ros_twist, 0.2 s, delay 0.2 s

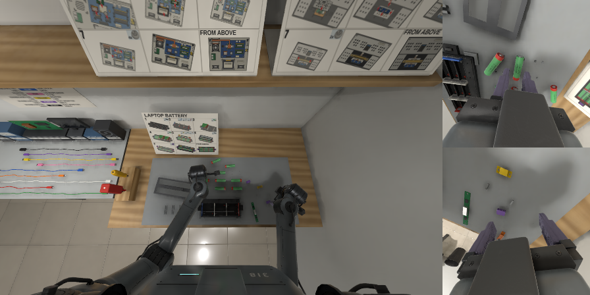R 259 -313 87, 0 0 -100, 71 -70 0, 94. L 352 106 61, -1 0 -100, 100 -2 -1, 30. Base. Head 0 69. Camera 216 0 947, 36 0 -93, 0 -100 0

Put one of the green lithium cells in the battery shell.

right_twist: {linear: {x: 0.000, y: 0.000, z: 0.000}, angular: {x: 0.00, y: 0.00, z: 0.00}}
right_gripper: {position: 0.094}
left_twist: {linear: {x: 0.001, y: 0.000, z: 0.000}, angular: {x: -0.01, y: -0.04, z: 0.02}}
left_gripper: {position: 0.030}
cmd_vel: {linear: {x: 0.000, y: 0.000}, angular: {z: 0.00}}
head: {pan: 0.00, tilt: 0.00}
